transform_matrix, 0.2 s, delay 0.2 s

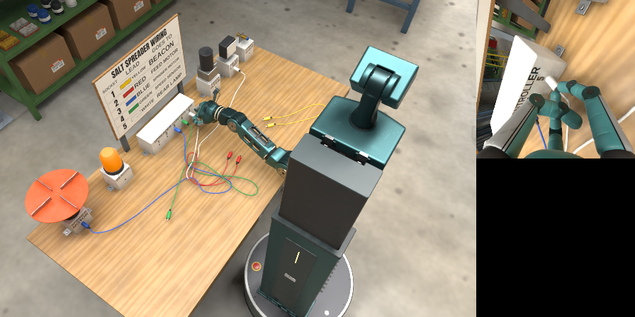R 132 666 46, 1 73 -69, -1 -69 -73, 17, tips 0 29 104, 11 6 152, -8 5 151. Base. Camera -668 -98 1320, 47 32 -83, 56 -83 0
matrix: 1.000 -0.014 0.007 0.132 -0.015 -0.685 0.728 0.666 -0.006 -0.728 -0.685 0.046; gripper: 0.017; thumb: 0.000 0.029 0.104; index: 0.011 0.006 0.152; middle: -0.008 0.005 0.151
base: 0.000 0.000 0.000

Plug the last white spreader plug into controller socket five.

matrix: 1.000 -0.015 0.008 0.133 -0.016 -0.686 0.728 0.665 -0.005 -0.728 -0.686 0.046; gripper: 0.029; index: 0.016 0.009 0.151; middle: -0.016 0.009 0.151
